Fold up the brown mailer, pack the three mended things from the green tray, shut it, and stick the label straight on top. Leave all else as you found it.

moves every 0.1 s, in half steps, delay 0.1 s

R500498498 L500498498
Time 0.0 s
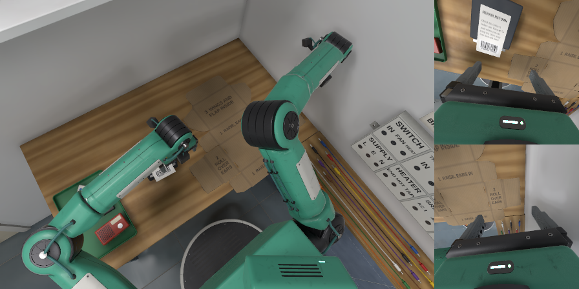C569 R593694377500600500577500563110e536621305 L482706312500600500577500563110e420663244

R500496498 L500496498
R500490498e498496502 L500492498e500496502
R500484496e498488502 L502484496e500488500
R500478496e498482502 L502478496e500482500
R500472496e498476504 L500472498e500476502
R500464498e498470504 L500466498e500470502
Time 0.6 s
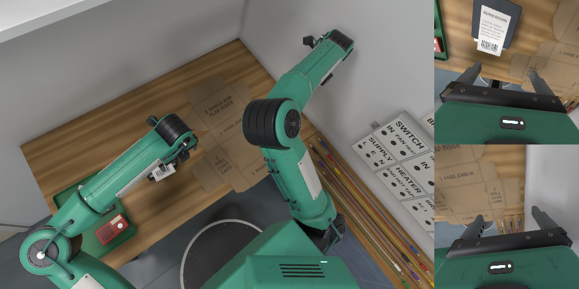C569 R593691377500600500577500563110e536616305 L482702312500600500577500563110e420659244

R500460498e498466504 L500462498e500464500
R502454498e498464502 L500456496e500462500
R502448498e498462500 L500448496e500460500
R500452496e498462500 L502450498e500460502
R500456496e498462502 L502456498e500460502
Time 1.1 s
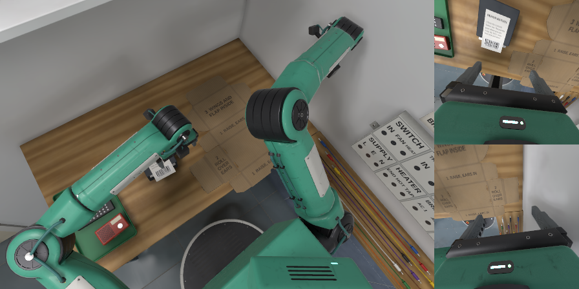C569 R593679378500600500577500563110e536606304 L482691312500600500577500563110e421648244

R500456498e498462502 L500458496e500460500
R500460498e498462504 L500460496e498464500
R500456496e498460502 L500458498e500462502
R500454496e498460502 L500456498e500460502
R500454496e498462502 L500454496e500460500
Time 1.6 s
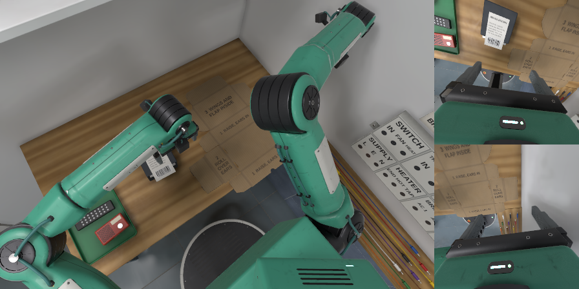C569 R593668377500600500577500563110e536594304 L482679312500600500577500563110e421636244

R502458496e498464504 L500458496e500464500
R502460498e498464504 L500462498e500464502
R500458498e498462504 L500458498e500462502
R500458498e498462502 L502458498e500462502
R500458496e498464502 L502458496e500464502
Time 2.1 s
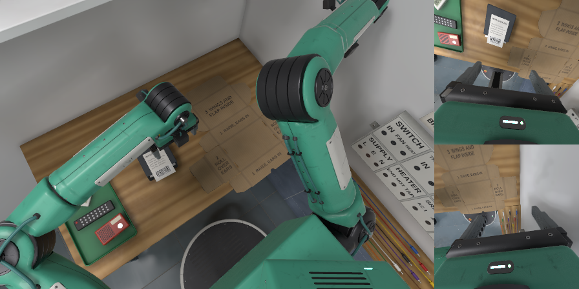C569 R593656378500600500577500563110e536583304 L482668312500600500577500563110e421625244

R500460496e498464502 L500460496e500464500
R500458496e498464502 L500460496e500464500
R500458496e498464504 L500460496e500464502
R500458498e496464504 L500458498e500464502
R500460498e498462504 L500458498e500462502
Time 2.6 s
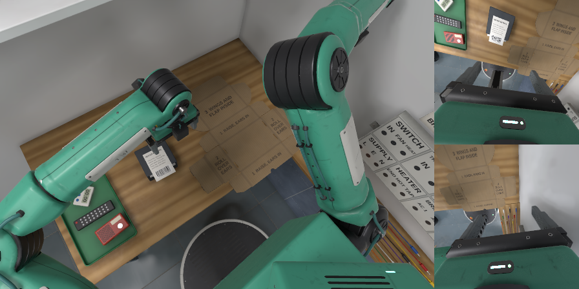C569 R593646377500600500577500563110e536572304 L482657312500600500577500563110e421614244

R502460496e498462504 L502460496e500462502
R502456496e498462502 L502456496e500460500
R500454496e498464502 L500456496e500462500
R500456496e498464502 L500458496e500464500
R500460498e498464504 L500460498e500464502
